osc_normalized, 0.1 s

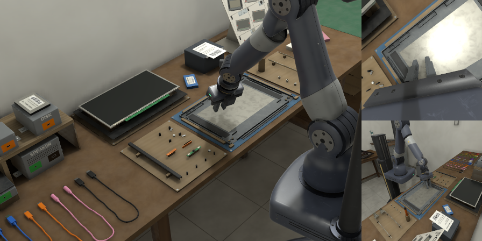R 495 -99 845, 37 -20 -91, -47 -88 0, 20. Camera -263 1010 1816, 51 -61 -60, -80 -60 -7

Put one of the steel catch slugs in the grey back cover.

[0.054, 0.083, -0.002, -0.004, 0.000, 0.113, 0.64]
